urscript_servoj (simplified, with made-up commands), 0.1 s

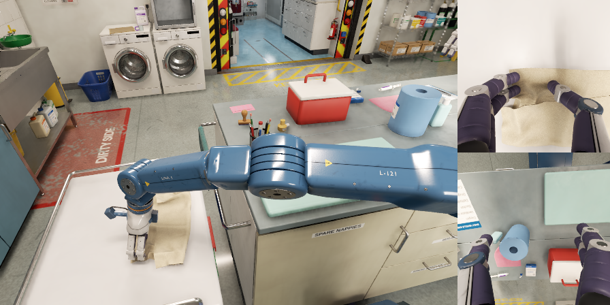R joints 162 0 76 0 -85 -90, 546 -226 422, 0 0 -100, 0 100 0, 126, tips 0 -75 146, 12 74 147, -12 74 147. L joints 123 74 37 -42 -58 116, 337 839 54, -1 20 -98, 98 -20 -5, 42, tips 0 30 145, 12 -29 147, -12 -29 147. Torso joints 783. Camera -136 678 676, 79 -15 -59, -21 -98 -3
right: servoj([2.8244, -0.0001, 1.3331, -0.0001, -1.4755, -1.5706])
right: rq_move(0)
right: set_thumb([0.000, -0.075, 0.146])
right: set_index([0.012, 0.074, 0.147])
right: set_middle([-0.012, 0.074, 0.147])
left: servoj([2.1488, 1.2859, 0.6539, -0.7332, -1.0094, 2.0244])
left: rq_move(170)
left: set_thumb([0.000, 0.030, 0.145])
left: set_index([0.012, -0.029, 0.147])
left: set_middle([-0.012, -0.029, 0.147])
set_torso([0.783])

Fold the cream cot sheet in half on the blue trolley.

right: servoj([2.8231, -0.0021, 1.3301, 0.0014, -1.4772, -1.5701])
left: servoj([2.1530, 1.2903, 0.6578, -0.7384, -1.0282, 2.0384])
left: rq_move(169)
left: set_thumb([0.000, 0.031, 0.146])
